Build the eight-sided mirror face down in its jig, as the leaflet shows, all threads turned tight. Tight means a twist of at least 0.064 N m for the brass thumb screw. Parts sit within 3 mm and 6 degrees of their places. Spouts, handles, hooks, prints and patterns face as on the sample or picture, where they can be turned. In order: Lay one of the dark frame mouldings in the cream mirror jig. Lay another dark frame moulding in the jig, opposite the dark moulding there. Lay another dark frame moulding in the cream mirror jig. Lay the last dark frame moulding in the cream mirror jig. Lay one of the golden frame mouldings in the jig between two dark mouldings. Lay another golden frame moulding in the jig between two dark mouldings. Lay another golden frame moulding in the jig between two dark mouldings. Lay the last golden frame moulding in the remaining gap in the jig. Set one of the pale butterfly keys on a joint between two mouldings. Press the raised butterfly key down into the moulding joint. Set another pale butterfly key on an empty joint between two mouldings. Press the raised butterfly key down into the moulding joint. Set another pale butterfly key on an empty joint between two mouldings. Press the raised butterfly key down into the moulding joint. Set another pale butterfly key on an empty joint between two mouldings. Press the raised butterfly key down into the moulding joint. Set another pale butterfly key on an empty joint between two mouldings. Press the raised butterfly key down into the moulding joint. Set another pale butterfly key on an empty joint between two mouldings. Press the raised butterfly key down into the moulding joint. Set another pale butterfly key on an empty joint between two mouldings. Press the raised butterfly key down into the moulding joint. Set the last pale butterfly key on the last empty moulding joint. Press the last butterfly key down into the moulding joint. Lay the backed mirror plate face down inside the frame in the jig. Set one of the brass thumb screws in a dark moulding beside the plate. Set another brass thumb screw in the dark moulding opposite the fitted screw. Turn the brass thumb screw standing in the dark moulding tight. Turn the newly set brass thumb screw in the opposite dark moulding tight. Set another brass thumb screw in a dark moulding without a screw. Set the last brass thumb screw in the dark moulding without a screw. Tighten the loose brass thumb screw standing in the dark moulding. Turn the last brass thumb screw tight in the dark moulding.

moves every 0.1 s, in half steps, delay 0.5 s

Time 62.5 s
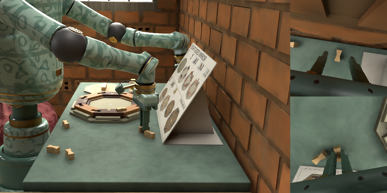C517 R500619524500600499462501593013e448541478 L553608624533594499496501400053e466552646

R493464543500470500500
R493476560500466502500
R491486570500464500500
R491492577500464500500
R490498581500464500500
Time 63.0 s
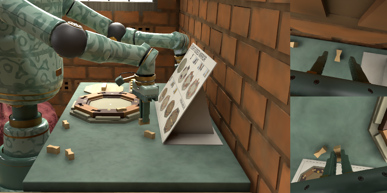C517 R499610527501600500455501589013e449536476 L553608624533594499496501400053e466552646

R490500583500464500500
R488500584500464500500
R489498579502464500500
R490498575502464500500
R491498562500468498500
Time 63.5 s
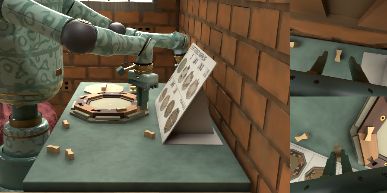C517 R497606545500600500429500570013e455536488 L553608624533594499496501400053e466552646

R492500550500472498500
R494500533500480500500
R497500513502490500500
hold
R500498498500500500500
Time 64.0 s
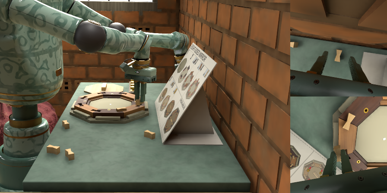C517 R495606565500600500410500544013e459538503 L553608624533594499496501400053e466552646

hold
hold
R500510500
R498520500
R498522500
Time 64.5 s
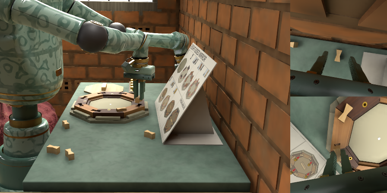C517 R494606569500600500406500535013e459538506 L553608624533594499496501400053e466552646

R500516500
R498512500
R498510500
hold
hold
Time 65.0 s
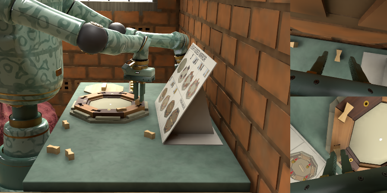C517 R494609569500600500406500535013e459540507 L553608624533594499496501400053e466552646

hold
R500504500500500500510 L500500500500500500477
hold
R500502500
R498494500
R498482500 L498510499500496500500
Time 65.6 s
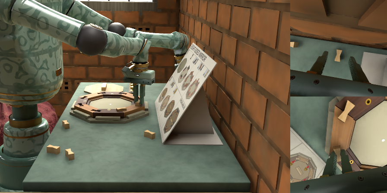C517 R494611569500600500406500535013e458541508 L553608624533594499496501400053e466552646

R496474501 L498524499498492499500
R485480504 L498532499
R473492507 L498530500
R479504505 L498522500
R492512502 L498516500
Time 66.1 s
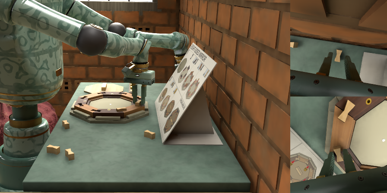C517 R494610570500600500406500535023e459541507 L553609624533594500497501400030e466552646

R498522500
R500526500
R498530500
R498526500 L502500500
R498528500
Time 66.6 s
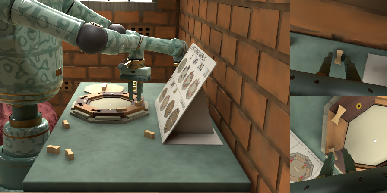C517 R490609571500600500406500535023e459540506 L553616624534594499500500400030e465553644

R498526499
R498514499
R498504499
R498502500
R498502500
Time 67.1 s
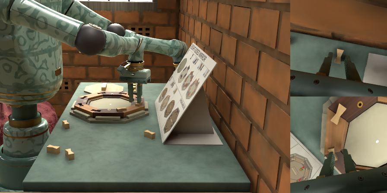C517 R490610571502600499406502535022e458541507 L553616624534594499500500400030e465553643

hold
hold
hold
hold
R498502500500500502504 L498500500500500500469
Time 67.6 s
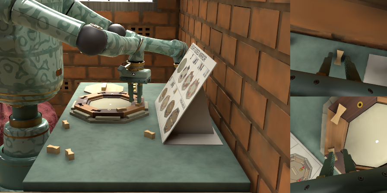C517 R490610571501600499406501535023e458541507 L553616624534594499500500400030e466553643

hold
hold
hold
R500498498 L500492500
R500492498 L500476500
R501486496500494500500 L496460499500502500500
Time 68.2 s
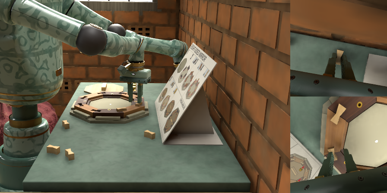C517 R490610571500600500406500535027e458541507 L553616624534594499500500400013e465553644

R501486489500486500500 L484452500500504500500
R504488476500476500500 L465456501500506502500
R508490459500466500500 L443466502500510502500
R513494445500462500500 L424478501499512502500
R514496434500462500500 L409488501499512502500
R515498428500462500500 L400496497500512502500
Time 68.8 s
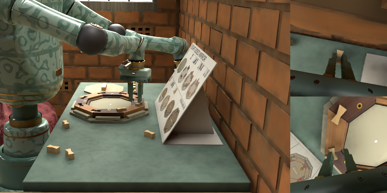C517 R491609570500600500405500532027e459540506 L553611624534594499499500400013e464554648

R516500426500460500500 L395500492500512502500
R518500425500460498500 L395502486499512502500
R517498423500462498500 L394502482499514502500
R517500423500462500500 L395502477500512502500
R517500423500462500500 L396502473500512502500
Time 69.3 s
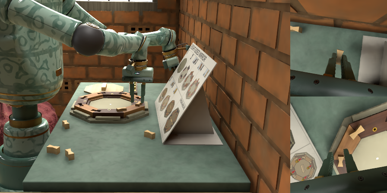C517 R494607557500600500400500502027e456539494 L535604624533594496490500401013e451563663

R517500423500462500500 L397504469499512502500
R517502423500460500500 L398502464499512502500
R516506428498460500500 L404502463500512502500
R516510432498462499500 L411502459500512502500
R514510441500464498500 L425502464499512502500
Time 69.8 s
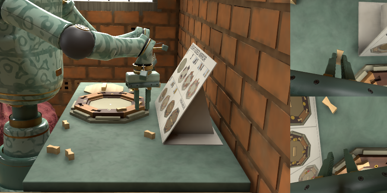C517 R498607537500600500406500466027e451540481 L507604620533594493479500402013e437569674

R511510454500468500500 L443502469498510500500
R507508471500478500500 L462502481500508500500
R503504489 L483502490
R501500498500498498500
hold
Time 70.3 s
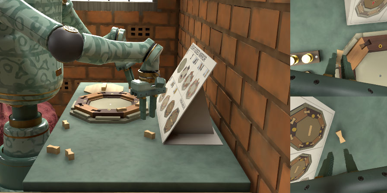C517 R503609518500600500423499436027e446540473 L483604611531594489468500405013e429572677

hold
hold
L500508500
L500518498500500498500
L498520499
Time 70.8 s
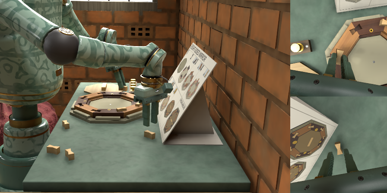C517 R504610512500600500433500426027e445541473 L476604607531594488464499407013e427573676

L498516500
L498514500
L498510500
L500508500
L500506500
hold
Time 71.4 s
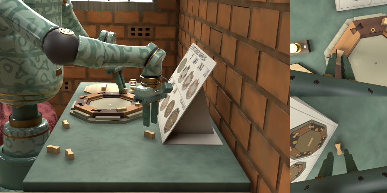C517 R504610512500600500433500426027e445541473 L476608607532594487464499407013e425574676

hold
L500500500500498500510
hold
L500498500
R498502500 L500494500
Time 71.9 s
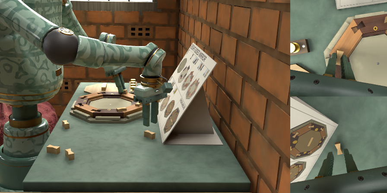C517 R504610512500600500433500426027e445541473 L476609607532594487464499407013e425574677

R498514500 L500484500
R498528500 L502478501
R498534500 L511482512
R498534500 L522492521
R498524500 L517504518
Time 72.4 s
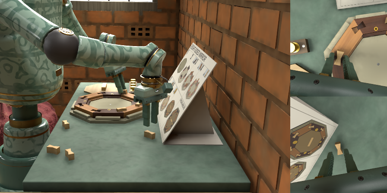C517 R504610512500600500433500426027e445541473 L476609607532594488465499406023e425574676

R498516500 L506514507
L498518500
L500524500
R502502500 L500530500
L500534500
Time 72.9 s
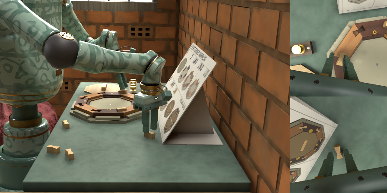C517 R504617512500600500433500426027e444544474 L479606609532594488465500406023e427572678

L500536502
R504500501 L501534504
L501522506505500503500
L501512504
R502498501 L500510502
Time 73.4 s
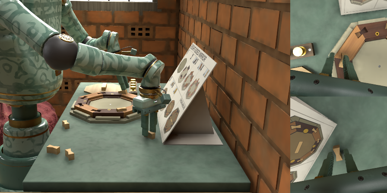C517 R503619512500600500433500426027e444545475 L479607610533593486465498406023e425572679

L500510500
hold
hold
hold
hold
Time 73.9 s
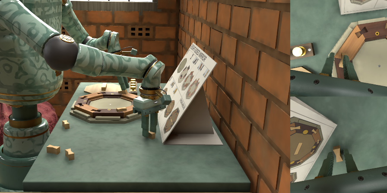C517 R504619512500600500433500426027e444545475 L479607610531594486464498407023e426572679

hold
R502500501
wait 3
L500518500
L500524500
L500530502
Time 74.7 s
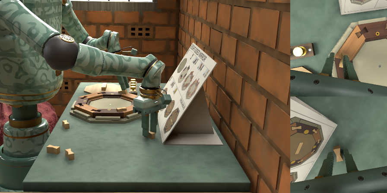C517 R504619512500600500433500426027e444545475 L479607610532594487465499406023e426572679

L500534502
L501536504
L501534504
L501522504
L501512504
L500510502
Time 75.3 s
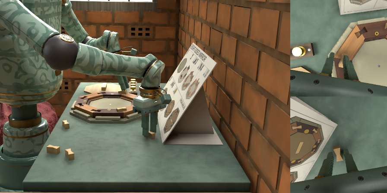C517 R504619512500600500433500426027e444545475 L479607610532594485464498407023e425572679

L500510500
hold
hold
L500500500502500500506
L498492499502500501500
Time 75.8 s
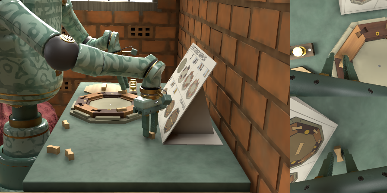C517 R504619513500600500433500426027e444545475 L479607610531594486464498407023e426572679

L482494488503500505500
L470500479504500509500
L477506483
L492508494
L502514500
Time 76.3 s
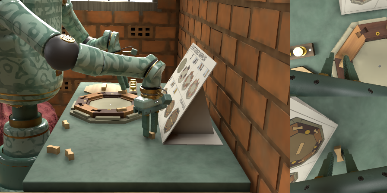C517 R504619513500600500433500426027e444545475 L479606610531594487465499406029e427572679

L504518499
L501512498
L500504500
hold
hold
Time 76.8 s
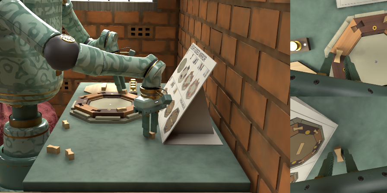C517 R504619513500600500433500426027e444545475 L476608607527596489465499406029e427573676

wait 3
L500500498
hold
hold
L500498500
L500498500500500500471
hold
L500500502
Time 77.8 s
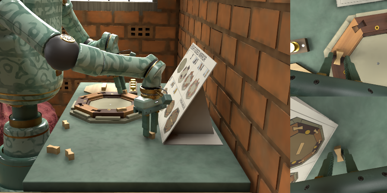C517 R504619513500600500433500426027e444545475 L476610607527596489465499406029e427574675

hold
hold
hold
L498496500
L498488500
L500480500500500502500
